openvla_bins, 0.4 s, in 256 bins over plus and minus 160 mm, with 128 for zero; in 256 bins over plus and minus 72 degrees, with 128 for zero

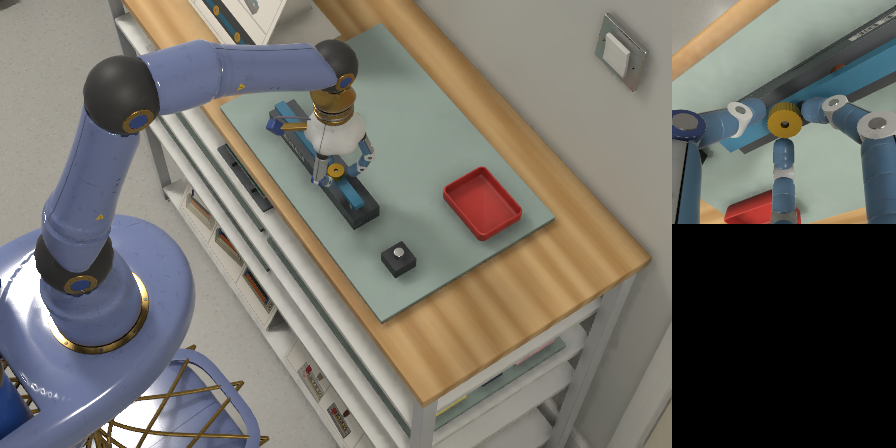R 1 -87 1781, 3 54 84, 49 -74 46, 33, tips 0 -25 146, 21 12 146, -21 12 147. Base. Camera 2412, -3 -52 -85

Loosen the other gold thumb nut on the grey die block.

128 128 128 130 172 198 58 128 128 128 128 128 128 128 128 128 128 128 128
